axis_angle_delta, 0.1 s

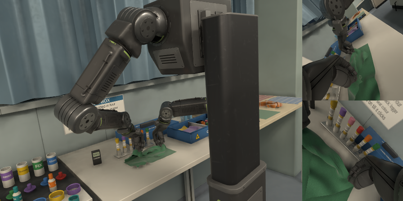R 364 -88 25, -21 0 -98, 98 0 -21, 0, tips 15 37 101, 17 50 105, 3 49 104, -11 46 102, -23 47 92. L 333 69 64, 1 -3 -100, -38 92 -4, 0, tips 12 -37 102, 17 -48 105, 3 -46 104, -11 -43 102, -23 -44 92. Base. Camera -464 632 473, 76 -63 -19, -65 -75 -10

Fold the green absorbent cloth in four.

right position: 0.0 0.0 0.0; gripper: 0.0; thumb: 0.0 1.1 -0.5; index: 0.0 -1.1 -0.4; middle: 0.0 -0.4 -0.2; ring: 0.0 0.0 0.0; little: 0.0 0.0 0.0
left position: 0.6 0.1 0.5; gripper: 0.1; thumb: 0.2 -1.3 -0.6; index: 0.0 1.0 -0.4; middle: 0.1 0.4 -0.2; ring: 0.0 -0.1 0.0; little: 0.0 -0.1 0.0
base: 0.0 0.0 0.0
